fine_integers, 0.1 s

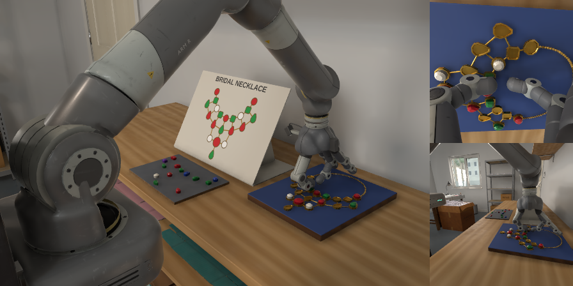R 706 26 832, 6 -1 -100, 99 -8 6, 13, tips 0 -18 155, 30 119 162, 0 18 160, -30 123 159. Camera -102 -517 1324, 60 71 -36, 76 -65 -3
70566,2610,83214,22785,20930,653,1331,0,-1827,15457,3034,11886,16210,0,1834,16021,-3034,12284,15873

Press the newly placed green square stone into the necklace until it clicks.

70678,2613,82505,22738,20912,687,1798,0,-2327,16157,3034,12266,15842,0,1790,16012,-3034,12507,15719
